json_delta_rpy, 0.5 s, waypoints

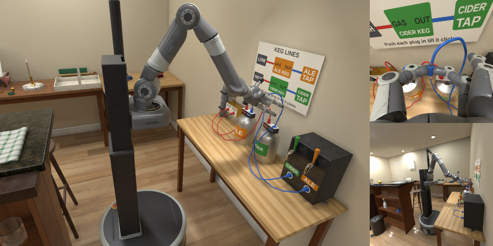R 715 -95 1133, 88 22 -43, 15 -97 -19, 7, tips 0 -18 157, 30 94 176, 0 13 159, -30 94 176. Base. Camera -102 -1112 1610, 28 84 -47, 95 -30 4

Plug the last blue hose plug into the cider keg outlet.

{"arm": {"position": {"x": 43.3, "y": -69.1, "z": -62.6}, "rotation": {"roll": -8.6, "pitch": -11.2, "yaw": 12.2}, "grip": 0.00, "thumb": {"thumb_x": 0.0, "thumb_y": 21.6, "thumb_z": -14.1}, "index": {"index_x": 0.0, "index_y": 0.7, "index_z": -0.1}, "middle": {"middle_x": 0.0, "middle_y": -32.6, "middle_z": -24.5}}, "base": {"forward": 0.2, "left": 0.0, "turn_left": 0.0}}
